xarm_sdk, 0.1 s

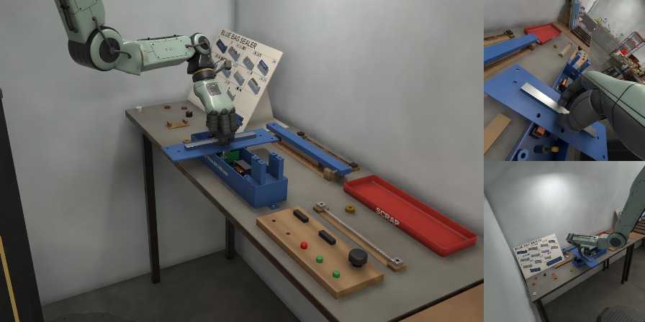R 511 9 83, 1 1 -100, -10 -99 -1, 15, tips 19 40 148, 31 74 150, 8 74 149, -13 49 75. Base. Camera -225 -1154 671, 51 74 -43, 83 -56 2
arm.set_servo_cartesian([510.9, 8.8, 82.6, -179.5, -0.4, -5.9])
arm.set_gripper_position(110)
arm.move_thumb(19.1, 39.9, 148.4)
arm.move_index(30.9, 73.9, 149.7)
arm.move_middle(7.9, 73.9, 149.5)
arm.move_ring(-13.4, 48.7, 75.4)
base.move(0.0, 0.0, 0.0)

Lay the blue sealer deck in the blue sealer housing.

arm.set_servo_cartesian([510.6, 8.7, 81.8, -179.6, -0.2, -5.9])
arm.set_gripper_position(2)
arm.move_thumb(21.0, 56.0, 143.6)
arm.move_index(29.7, 66.5, 147.7)
arm.move_middle(7.4, 66.5, 146.6)
arm.move_ring(-13.4, 48.7, 72.3)
